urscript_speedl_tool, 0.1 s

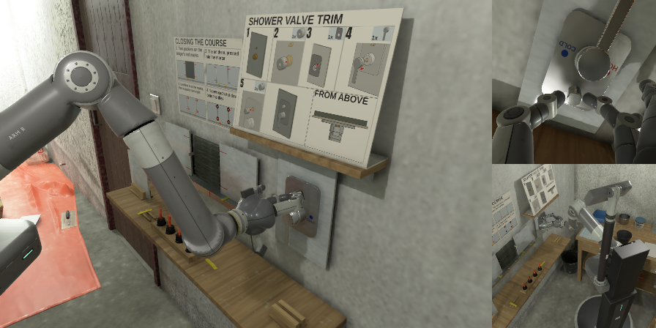R 120 417 801, 76 1 65, -61 35 71, 27, tips 0 -26 175, 30 106 170, 0 24 178, -30 108 169. Base. Camera 749, 0 37 93, 100 0 0

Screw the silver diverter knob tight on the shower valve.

speedl(in_tool([0.000, 0.000, 0.000, 0.00, 0.03, -1.94]), a=5)
rq_move(206)
set_thumb([0.000, 0.000, 0.000])
set_index([0.000, 0.000, 0.000])
set_middle([0.000, 0.000, 0.000])
set_ring([0.000, 0.050, -0.037])
set_base([0.000, 0.000, 0.00])
